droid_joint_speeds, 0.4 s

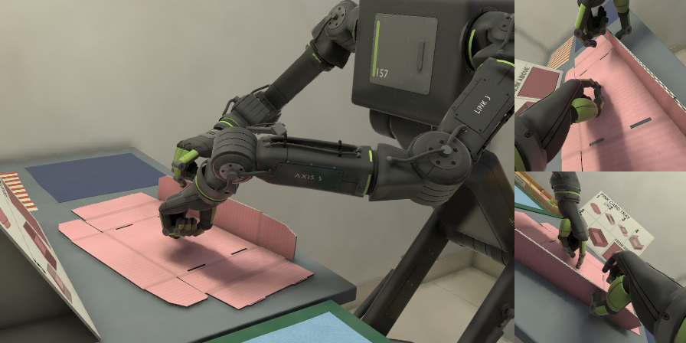R joints 25 38 -46 119 2 -54 48, 510 -109 56, 44 14 -89, 85 25 47, 28, tips 16 17 107, 16 76 108, 6 44 74, -10 40 66, -21 39 60. L joints 56 14 -51 61 75 -68 -47, 571 21 9, 0 -3 -100, -24 97 -3, 0, tips 33 -78 94, 29 -110 121, 5 -40 64, -10 -37 58, -22 -38 55. Torso joints 371. Base. Camera 981 828 438, -53 -79 -31, -84 54 3

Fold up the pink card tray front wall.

[-0.18, 0.07, 0.02, 0.12, -0.13, 0.03, 0.06, 0.71, 0.003, 0.000, 0.000, 0.000, 0.000, 0.000, 0.000, 0.000, 0.000, 0.000, 0.000, 0.000, 0.000, 0.000, 0.000, 0.00, 0.00, 0.00, 0.00, 0.00, 0.00, 0.00, 1.00, 0.000, 0.000, 0.000, 0.000, 0.000, 0.000, 0.000, 0.000, 0.000, 0.000, 0.000, 0.000, 0.000, 0.000, 0.000, 0.000, 0.000, 0.000, 0.000]
